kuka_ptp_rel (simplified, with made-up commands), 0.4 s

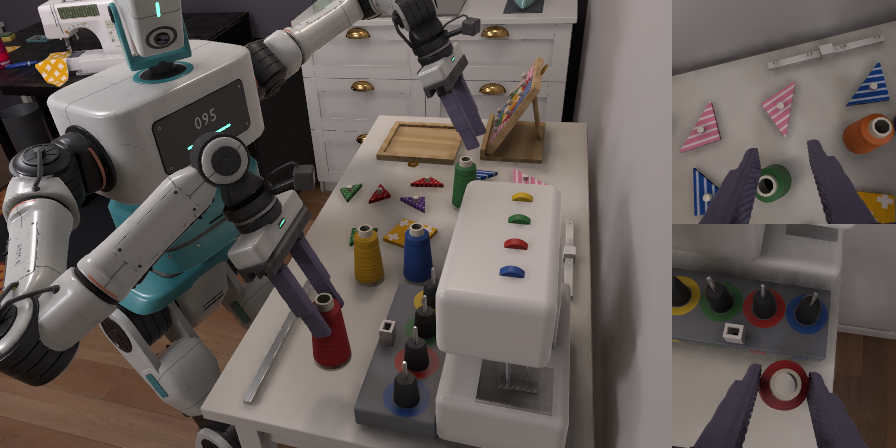R joints 76 41 -56 117 -109 101 49, 490 -147 149, 39 13 -91, 30 -95 0, 44. L joints 139 72 -122 118 -92 82 56, 469 362 181, 41 9 -91, 21 -98 -1, 46. Torso joints 275. Base. Camera 900 -585 703, -53 63 -56, 80 59 -11

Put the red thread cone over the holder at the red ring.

R: PTP_REL {A1 12.08, A2 -10.79, A3 -5.49, A4 -18.51, A5 2.56, A6 -0.83, A7 -4.22}
R: GRIP(35.6)
L: PTP_REL {A1 0.47, A2 -0.28, A3 0.34, A4 -0.41, A5 0.65, A6 0.57, A7 -0.27}
SET_torso({t1 -5.2})
